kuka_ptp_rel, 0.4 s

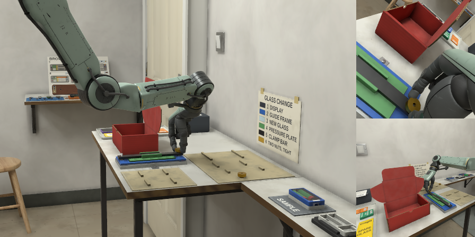R joints -13 24 73 36 -92 -80, 570 243 890, -1 -1 -100, -11 99 -1, 7, tips 11 38 147, 26 73 150, 8 54 76, -13 50 68. Torso joints 761. Camera 92 -1307 1288, 29 94 -18, 96 -29 1

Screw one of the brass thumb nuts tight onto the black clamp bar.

PTP_REL {A1 -0.68, A2 -6.39, A3 9.37, A4 -4.23, A5 9.35, A6 19.06}
GRIP(0.0)
SET_thumb({thumb_x 3.6, thumb_y 0.4, thumb_z -0.6})
SET_ring({ring_x 0.0, ring_y 1.1, ring_z -0.5})
